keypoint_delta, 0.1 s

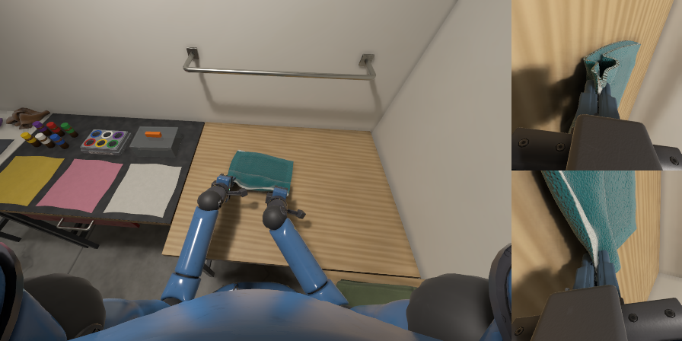R 103 728 410, 20 61 77, 16 -79 59, 8. L -102 729 463, 21 61 76, 16 -79 59, 6. Base. Head 0 55. Camera 1412, 0 82 57, 100 0 0

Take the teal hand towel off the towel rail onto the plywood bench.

R497510492501497503499504498 L498511492499504498501497503
